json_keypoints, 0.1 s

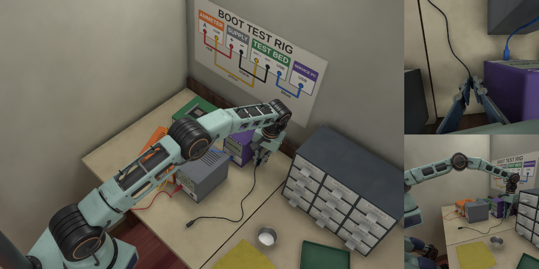R 619 -328 787, 1 9 -100, 15 99 9, 11. Base. Camera -216 -428 1902, 60 24 -76, 38 -92 1
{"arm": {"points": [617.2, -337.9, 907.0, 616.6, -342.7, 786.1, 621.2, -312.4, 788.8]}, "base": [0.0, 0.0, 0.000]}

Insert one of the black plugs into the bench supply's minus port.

{"arm": {"points": [587.8, -332.7, 936.0, 588.0, -332.5, 815.6, 591.3, -312.4, 817.3]}}
